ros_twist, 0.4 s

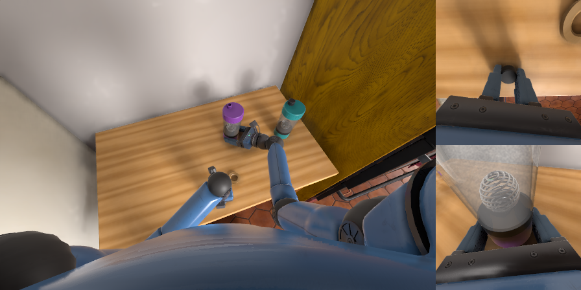R 594 -120 20, 55 75 -36, 81 -59 0, 74. L 273 -28 15, 0 0 -100, 3 -100 0, 27. Base. Camera 96 -6 795, 49 -5 -87, -9 -100 0

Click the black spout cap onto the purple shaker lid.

right_twist: {linear: {x: 0.000, y: 0.000, z: 0.000}, angular: {x: 0.00, y: 0.00, z: 0.00}}
right_gripper: {position: 0.065}
left_twist: {linear: {x: 0.030, y: -0.007, z: 0.050}, angular: {x: 0.00, y: 0.00, z: 0.00}}
left_gripper: {position: 0.015}
cmd_vel: {linear: {x: 0.000, y: 0.000}, angular: {z: 0.000}}
